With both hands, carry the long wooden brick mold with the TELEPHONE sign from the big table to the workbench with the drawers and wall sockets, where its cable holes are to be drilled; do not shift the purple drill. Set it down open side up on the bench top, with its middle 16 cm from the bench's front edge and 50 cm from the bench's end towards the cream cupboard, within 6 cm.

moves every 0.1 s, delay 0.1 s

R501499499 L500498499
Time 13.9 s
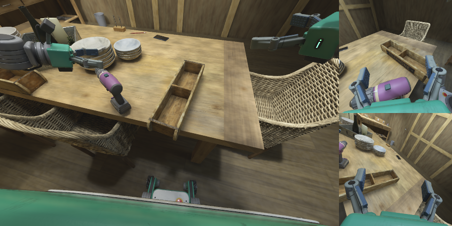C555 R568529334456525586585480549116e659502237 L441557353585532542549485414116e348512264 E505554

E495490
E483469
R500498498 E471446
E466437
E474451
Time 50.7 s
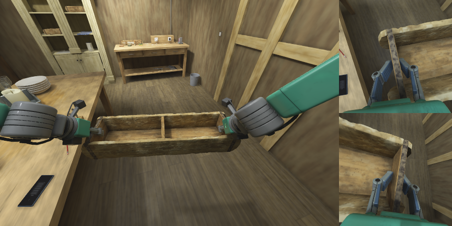C539 R561589333510581558599485504015e607479290 L433589327511583555599484504015e360503265 E497539

B578501509
B578501510
B576501510
B575501509
B575501509
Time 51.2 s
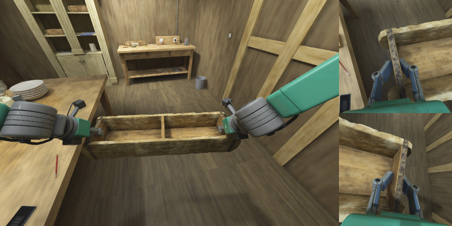C540 R561589333510581558599485504015e607479289 L433589327511583555599484504015e360503265 E497539

B574501509
B572501509
B569501508
B567501508
B566501508
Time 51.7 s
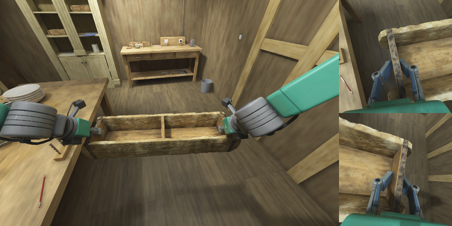C540 R561589333510581558599485504015e607479289 L433589327511583555599484504015e360503264 E497539

B564500508
B561500507
B558501507
B556501507
B553501506
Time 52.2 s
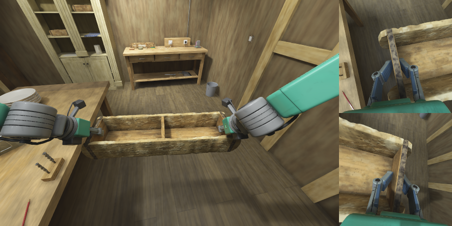C540 R561589333510581558599485504015e607479288 L433589327511583555599484504015e360503263 E497539

B550500506
B547500506
B543500506
B540501505
B536501504
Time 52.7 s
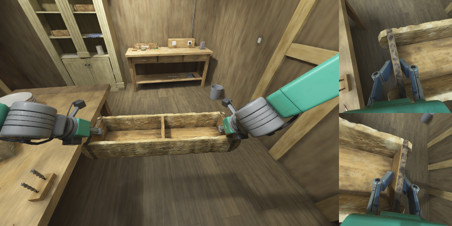C540 R561589333510581558599485504015e607479287 L433589326511583555599484504015e360503263 E497539

B533500504
B529500504
B526500503
B522500502
B518500502
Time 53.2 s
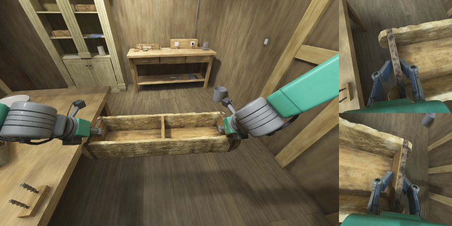C540 R561589333510581558599485504015e608479286 L433589326511583555599484504015e361503262 E497539

B514500502
B510500501
B506500501
hold
B502500500
